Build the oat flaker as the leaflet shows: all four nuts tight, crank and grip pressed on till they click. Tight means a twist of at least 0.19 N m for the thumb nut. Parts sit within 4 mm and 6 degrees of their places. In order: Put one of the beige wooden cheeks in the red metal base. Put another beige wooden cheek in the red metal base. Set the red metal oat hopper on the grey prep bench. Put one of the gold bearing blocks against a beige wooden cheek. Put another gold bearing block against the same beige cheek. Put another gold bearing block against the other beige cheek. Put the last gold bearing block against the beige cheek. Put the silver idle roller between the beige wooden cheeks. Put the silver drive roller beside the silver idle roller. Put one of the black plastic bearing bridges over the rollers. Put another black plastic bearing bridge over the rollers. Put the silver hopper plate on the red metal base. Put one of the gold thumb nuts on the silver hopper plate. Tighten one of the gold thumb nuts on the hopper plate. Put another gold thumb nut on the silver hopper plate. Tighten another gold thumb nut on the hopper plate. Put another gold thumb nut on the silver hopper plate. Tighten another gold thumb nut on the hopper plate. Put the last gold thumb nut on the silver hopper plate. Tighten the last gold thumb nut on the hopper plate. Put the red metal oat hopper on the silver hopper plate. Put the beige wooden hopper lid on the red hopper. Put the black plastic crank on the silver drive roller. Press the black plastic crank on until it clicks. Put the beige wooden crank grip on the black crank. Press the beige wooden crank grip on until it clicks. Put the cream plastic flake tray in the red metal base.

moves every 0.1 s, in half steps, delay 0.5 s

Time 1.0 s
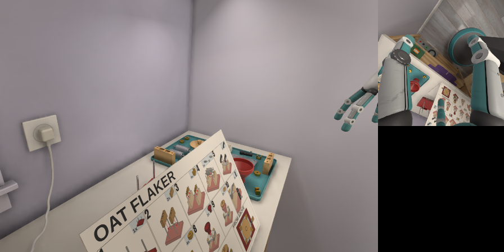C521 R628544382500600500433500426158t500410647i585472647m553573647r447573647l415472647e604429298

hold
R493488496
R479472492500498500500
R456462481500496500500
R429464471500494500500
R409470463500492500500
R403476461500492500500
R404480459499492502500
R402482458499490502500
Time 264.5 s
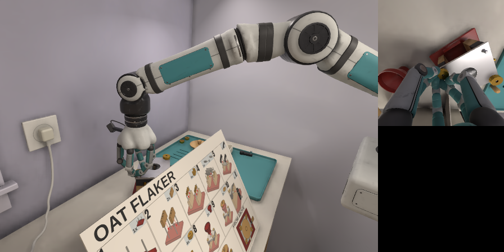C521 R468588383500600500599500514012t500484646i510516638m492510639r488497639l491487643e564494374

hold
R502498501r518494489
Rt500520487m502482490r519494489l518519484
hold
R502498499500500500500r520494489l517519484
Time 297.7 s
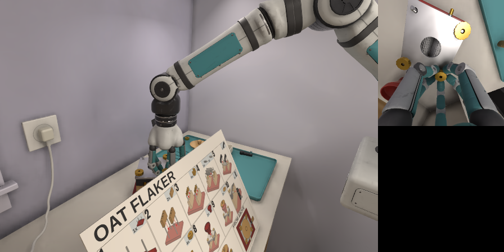C521 R488588386500600500592500461023t500480647i518494647m511516648r488515647l481493647e577476374

R504496499500606500500t500509496i489504494m492491494r506490494l511503494
R502498499500606500500t500510496m492490494r507489494l512503494
R502496501500606500500
R504496501500606500500t500510495i489505494
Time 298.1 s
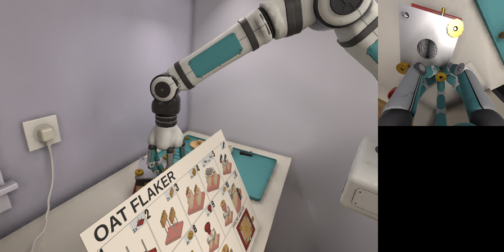C521 R488588386500600500571500429021t500481647i518494647m511515647r489515647l482494646e576476374

R504498501500606500500r507489493
R502498499500606500500
R502496499500606500500
R504496501500606500500
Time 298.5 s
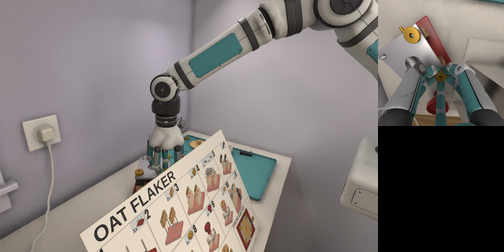C521 R488588386500600500500500400021t500482647i517494646m511515646r489515646l482494646e576476374

R504498501500606500500
R504498501500606500500
R504496501500608500500
R504496501500608500500
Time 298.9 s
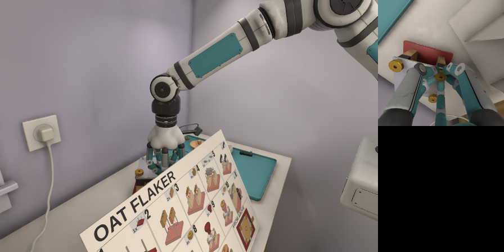C521 R488588386500600500430500429021t500482647i517495646m511515647r488515647l482494646e576476374

R504498501500606500500
R504498501500606500500
R504496501500606500500
R504496501500606500500
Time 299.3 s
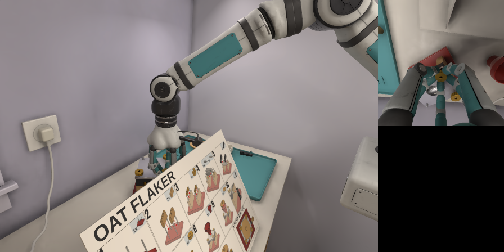C521 R488588386500600500400500500021t500482647i517495646m511515647r489515647l482494646e576476374

R504498501500606500500
R504498501500606500500i489503494m491490493
R504496499500606500500
R504496499500606500500
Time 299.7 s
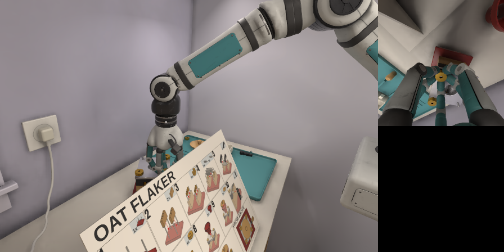C521 R488588386500600500429500571021t500482647i517495646m511515647r489515647l482494646e576476375

R504498499500606500500
R504498499502606501500
R504496499502606501500
R504496499500604500500t500507497i491503495m493492495r505492495l508502496
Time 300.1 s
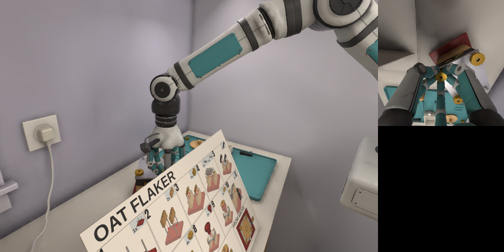C521 R488588386500600500500500600021t500482647i517494646m511515647r489515646l482494646e576476375

R504498499500596500500t500502499i497501499m498497499r502497499l503501499
R504498499500582500500t500499500i501500500m500501500r500501500l499500500
R504498499500550500500m500501500
Rm500501500r499501500
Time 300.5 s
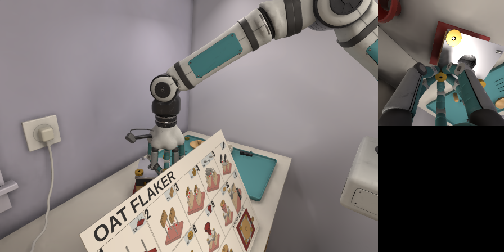C521 R488588386500600500577500563021t500482647i517494646m511515647r489515646l482494646e576476374

Rt500500499i500500499l499500499
Rt500497500i502500500m502503500r498502500l497499500
Rt500495499i505499499m503504499r497503500l496498500
hold
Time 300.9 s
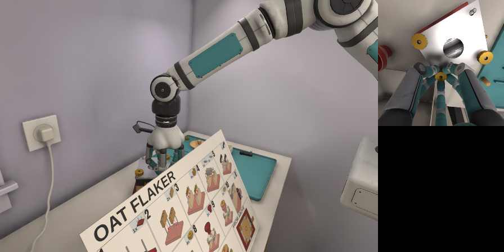C521 R488588386500600500599500513023t500480647i519493647m512516647r489516647l481494647e576476374

R502496501t500498500i502500500m501502500
R502496501500476500500l499500500
R502496501500444500500
R502498501500416500500t500501500
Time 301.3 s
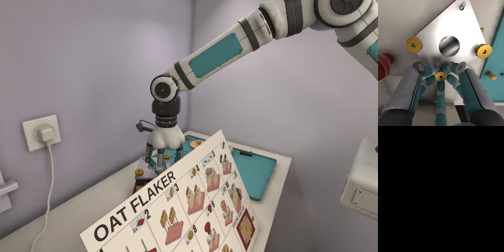C521 R488589386500600500599500510027t500478647i520493647m513517647r488517647l480494646e576476374

R502498501500402500500
R502498501498396499500
R502498501498394499500
R504498501500394500500
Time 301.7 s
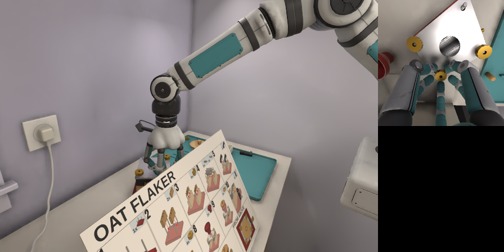C521 R488588386500600500597500523033t500475647i523492647m514520647r486519647l477492646e576476374

R504496501499394502500
R502496499500394500500
R502498501500394500500
R502498501500394500500
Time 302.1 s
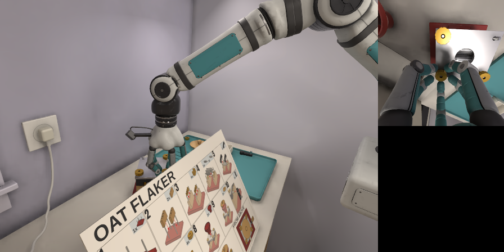C521 R488588386501600500558500582033t500476647i523493647m514520647r486519647l477493646e576476374

R504498501500394500500
R502498499500394500500
R502498499500394500500
R502498501500394500500
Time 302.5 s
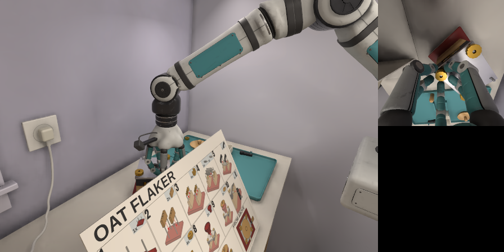C521 R488588386500600500483500599032t500476647i523493647m514520647r486519647l477493646e576476374

R504498501501394498500
R504496501501394498500
R502496501500394500500
R502498501500394500500
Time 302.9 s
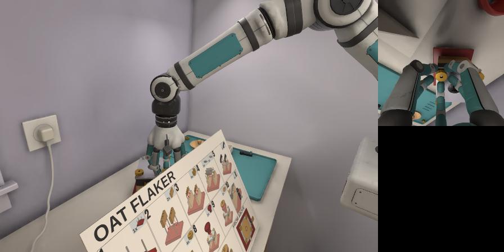C521 R488589386500600500418500558032t500476647i523493647m514520647r486519647l477493646e576476374

R502498501500394500500
R502498499500394500500
R502498499500394500500
R504498501500394500500
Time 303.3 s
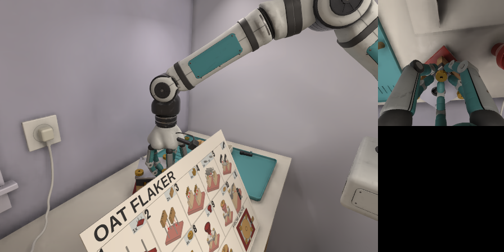C521 R488588387501600501401501483032t500476647i523493647m514520647r486519647l477493646e576476374

R504498501500394500500
R502496501500394500500
R502496499500394500500
R502498501500394500500t500504500i497501500m498497500r503497500l503501500
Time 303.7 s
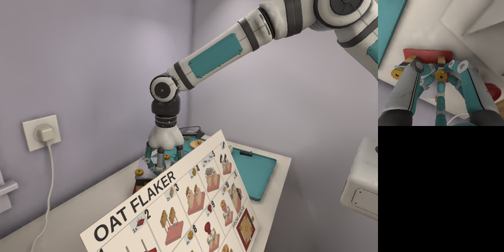C521 R488589386500600501442501418032t500476647i523493647m514520647r486519647l477493646e576476374

R504498501500394500500t500505500i495501500m497495500r504496500l504501500
R504498501500398500500t500505500m497495500r504496500l504501500
R502498501500406500500t500506500i495502500m496495500r503495500l504501500
R502498501500426500500t500501499i495502500m496495499r501499499l504502500
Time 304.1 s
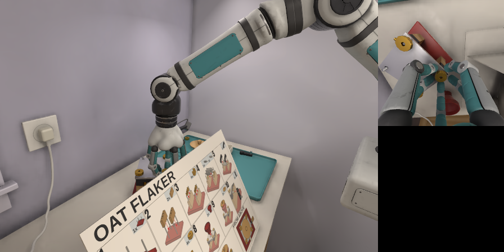C521 R488588387500600501517501402032t500476647i523493647m514520647r486519647l477493646e576476374

R504498499500462500500t500500499i495502500m499499499l505502500
R504498499500502500500t500508496i492502495m494491494r508491494l508503495
R502498499500540500500t500517492i482506488m488483488r514482488l518507488
R502498501500570500500t500523487i473509480m482475480r519474480l527510480
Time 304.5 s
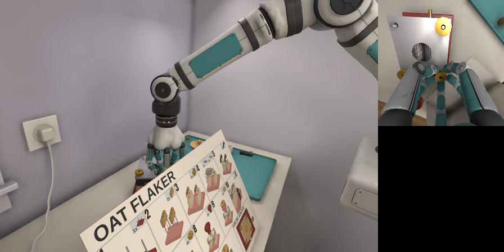C521 R488589387500600500585500448023t500481647i519494647m512516648r488516648l480493647e576476374

R504498501499592502500i473510480m481475479r518474480l527509481
R504496501499602502500l527508481
R504496501500604500500
R502496501500604500500
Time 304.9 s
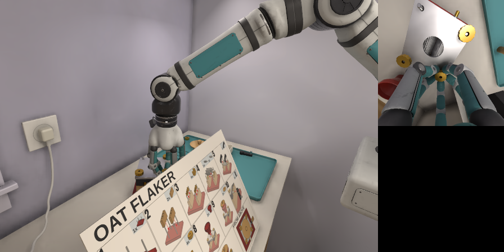C521 R488589387500600500587500451021t500482647i517494647m511514647r489515647l482494646e576476374

R502496501500604500500
R502496501500606500500
R502496501500606500500
R502496501500604500500
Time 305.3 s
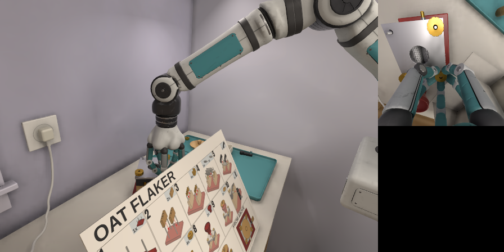C521 R488589387500600500543500409019t500483646i516494646m511514647r489515647l483494646e576476374

R502496501500604500500m480477480l526507482
R502496501500604500500
R502496501502604501500
R502496501502606501500
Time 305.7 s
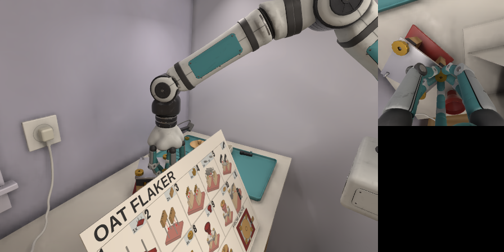C521 R488589387500600500458500409019t500483646i516494646m511514647r489515647l483494646e576476374

R502496501500606500500
R503496503500604500500
R503496503500604500500
R503496503500604500500
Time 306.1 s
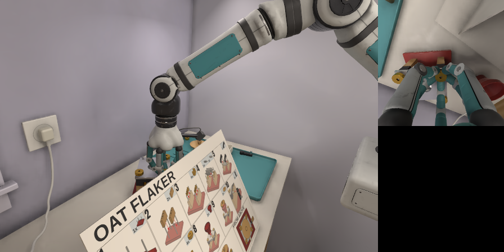C521 R488589386500600500411500455019t500483646i516494646m511514647r489514647l483494646e576476374

R503496503500606500500
R504496501500606500500
R504496501500600500500
R504496501500588500500
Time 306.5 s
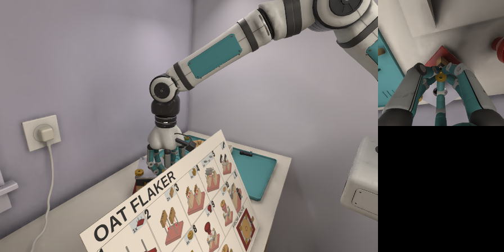C521 R488589386501600500408501540019t500483646i516494646m511514647r489514647l483494646e576476374

R504496501500572500500
R504496501500554500500i474511480m479477479r517475480
R504496501500544500500
R504496501500544500500
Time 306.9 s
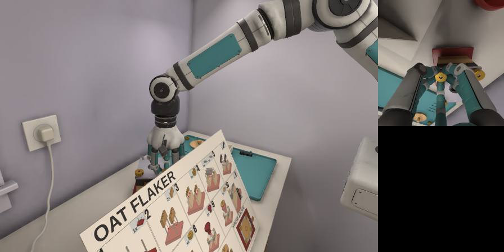C521 R487589386501600500462501592019t500483647i516494646m511514647r489514647l483494646e576476375

R504496501500548500500
R504496501500550500500i474513480m477479479r515474480l527505481
R504496501500548500500i475515480r513472480l528502481
R504496501502542501500t500522487i476518481r511471481l529500482
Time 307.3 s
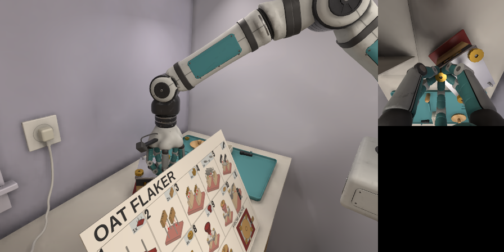C521 R487589386500600499501501600019t500483647i516493646m512513647r490515647l483495646e576476375

R504496501502530501500i477519481m475481480r509471481l529498482
R504496501500516500500
Ri477520480m474482479r509470480l529496481
hold
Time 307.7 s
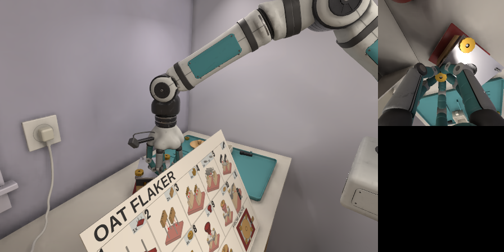C521 R487589386500600499535501594019t500483646i514490646m513512646r493517646l482498645e576476375

Rm474483480r508470480l530496481
Rt500513493i485508490m485489490r506483490l518500490
Rt500501499i498498499m499498499r502499499l502501499
Rt500500499i500497500m501500500r501501500l500501500
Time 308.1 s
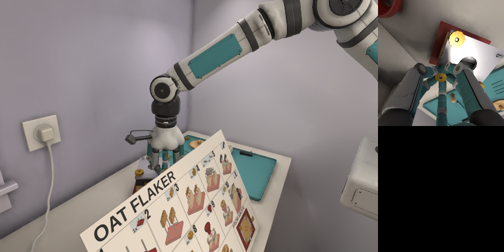C521 R487589386500600500551500586019t500483647i515492646m513512646r493516646l482498646e576476375

R504496499t500500499m501500500r500501500
Rt500500499i500499499m500501499l500500499
Ri500499499m500501499r499501499l499500499
Rt500497499i503498499m502504499r497503499l496499499
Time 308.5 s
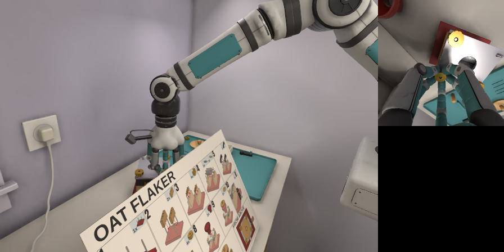C521 R487589387500600500551500586020t500482647i516494646m512513646r491516647l481496646e576476375

Rt500495500i505499500m502506500r495503500l495497500
Ri505500500m501505500l496496501
Rt500498500i503502501m499503500r497500500l499497501
hold
Rt500501500
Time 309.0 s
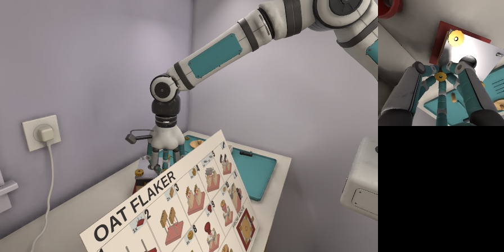C521 R488589387500600500551500586025t500479647i519491646m514514646r491518646l479497646e576476375

Rr499500500l501500500
hold
hold
R502498501t500503500i497501500m498499500r501498500l502500500
Rt500505500i495502500m497497500r503496500l504501500
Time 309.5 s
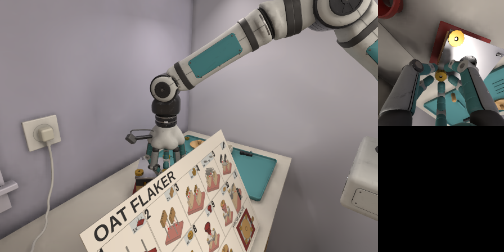C521 R488589387500600500551500586032t500476647i523492647m514519646r486520646l477493646e576476375

Rt500505500l504501500
R502498501500502500500t500505500i495502500m498497500r503496500l504501500
R502498501500516500500t500501500i495502500m498496500r503496500l505501500
R504498501499532502500i495502500r500500499l502501500
R504498501501546502500t500502499i498501499m500499500r501498499
R504500501500552500500t500511495i488505492m493492494r507489493l512503493
R502498499500548500500t500519490i478509485m486484487r513480487l523505486
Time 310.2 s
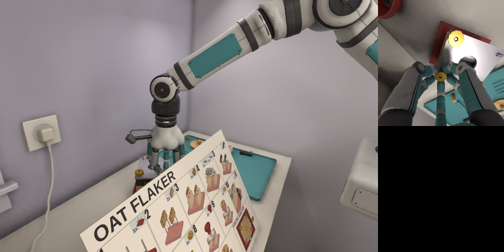C521 R487589387500600500553500585024t500481647i519494647m512516646r488516647l480494647e576476375

R502498501500540500500t500520488i475510482m484482484r514478484l526505483
R504496501500524500500t500521487i474512481m482481483r514476482l528503482
Rt500521487i473513479m481481482r512474481l528501481
Ri473514480m480482482l528500482
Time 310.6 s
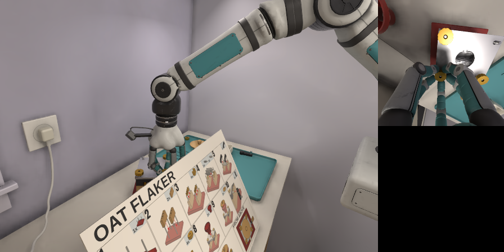C521 R487589387500600500578500563021t500481647i517493647m512514646r490516646l481496646e576476375

Ri474515480m479482482l528499482
Rt500516491i479510486m485485488r510481488l522500488
Rt500506497i492504496m494495496r503493496l508500496
Rt500499500i500499500m500501500r499500500l500501500
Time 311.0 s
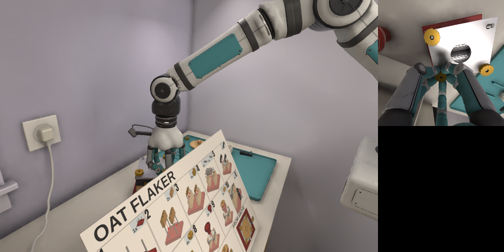C521 R488589386500600500586500551019t500483646i516492646m513512645r493516646l482498645e576476375

Ri501500500m500501500r499500500l499500500
R502496501m500501500r499500500
Rt500500499i501501499r500500499l500499499
Rt500498499i503500499m501502499r499502499l498499499
Rt500496499i504499499m502503499r498503499l497498499
Ri503499500m502503500l497498499
Rt500498500i503500500m501502500l499498500
Ri502501501m499502501r497500501l500498501
Rm499502501r497499501l500498501
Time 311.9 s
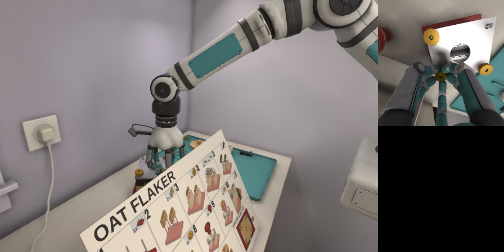C521 R488589387500600500586500551025t500479646i519491646m514514645r491519645l479497646e576476375

Ri501501500m499502501r497499501l500498501
Ri501501500m499502501
hold
R504498501500496500500l500499500
R504498501500474500500
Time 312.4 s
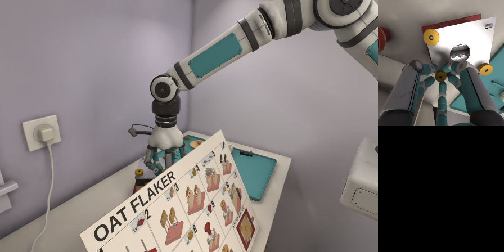C521 R487589387500600500586500551031t500476646i522491647m515518646r488520646l477494646e576476375

R502498501500448500500
R502498499500428500500
R502496499500416500500t500501500i499501500m499498500r500499500l501500500
R502496501499410502500t500504500i496502500m497496500r502496500l504501500
R502498501499410502500m497496500
